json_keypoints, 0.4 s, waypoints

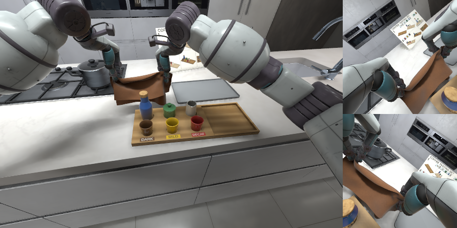R 799 28 1074, 0 0 -100, 93 38 0, 0, tips 19 48 153, 31 62 155, 6 62 154. L 755 229 1108, 0 0 -100, -100 4 0, 0, tips 21 -46 154, 33 -61 155, 6 -59 154. Base. Head 0 42. Camera 230 0 1361, 74 0 -67, 0 -100 0
{"right": {"points": [798.3, 28.1, 1193.7, 789.3, 24.2, 1073.7, 807.8, 31.8, 1073.7], "thumb": [19.4, 48.1, 153.0], "index": [30.6, 61.9, 154.7], "middle": [6.3, 62.4, 153.6]}, "left": {"points": [754.9, 228.8, 1227.5, 745.3, 229.6, 1107.5, 765.3, 228.8, 1107.6], "thumb": [20.8, -46.0, 153.7], "index": [33.1, -61.1, 154.6], "middle": [6.1, -59.2, 153.7]}, "base": [0.0, 0.0, 0.000], "head": [-0.002, 0.732]}

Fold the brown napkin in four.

{"right": {"points": [793.9, 25.3, 1211.4, 784.8, 20.5, 1091.4, 803.5, 27.8, 1091.4], "thumb": [24.9, 76.8, 140.8], "index": [27.9, 41.5, 145.7], "middle": [6.7, 55.2, 150.1]}, "left": {"points": [755.3, 228.9, 1227.6, 745.6, 229.7, 1107.6, 765.6, 228.9, 1107.6], "thumb": [24.7, -76.9, 141.0], "index": [28.0, -42.4, 145.9], "middle": [6.8, -51.2, 149.4]}, "base": [0.0, -0.1, 0.000]}
